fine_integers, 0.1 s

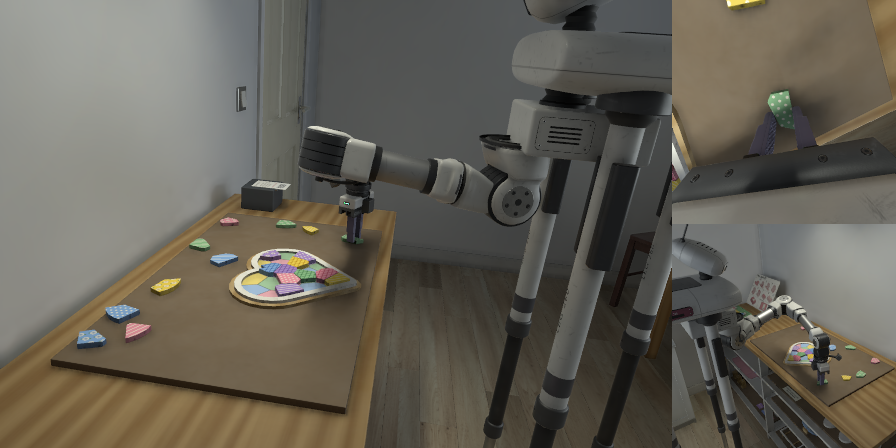R 555 -287 857, 0 0 -100, -37 -93 0, 25. Base. Camera 440 975 1332, 12 -94 -33, -99 -16 7
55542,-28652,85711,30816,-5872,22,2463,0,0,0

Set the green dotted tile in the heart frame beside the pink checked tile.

55765,-27758,87511,30764,-6141,21,1946,-5,3,0
